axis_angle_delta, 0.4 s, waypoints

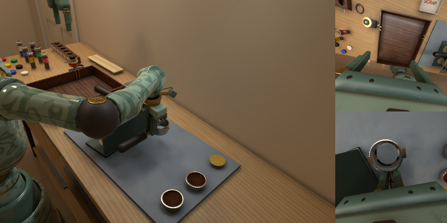R 496 -372 104, 1 0 -100, 7 -100 0, 13. L 466 235 337, -1 1 -100, 0 -100 -1, 110. Base. Camera 45 -960 694, 55 61 -56, 76 -65 4

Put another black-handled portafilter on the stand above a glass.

right position: -2.0 3.3 14.6; rotation: -0.01 0.01 -1.00 14.1; gripper: 0.0
left position: 0.0 0.0 0.0
base: 0.0 0.0 0.0
